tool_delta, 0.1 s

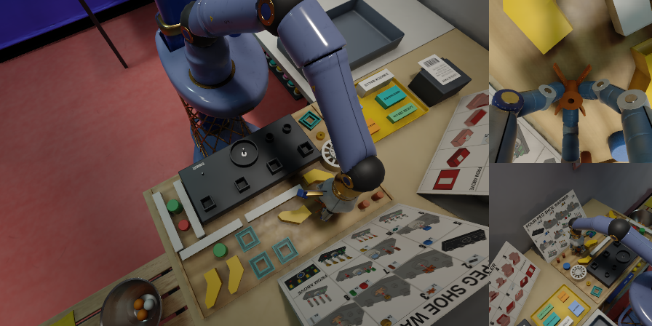R 195 684 159, 0 100 -1, 50 1 86, 17, tips 0 -15 146, 15 9 146, -15 9 146. Base. Camera 726, -6 92 40, 100 6 0

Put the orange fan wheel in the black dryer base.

R526498471500500500485t500515492i482489490m518489489 B500500500
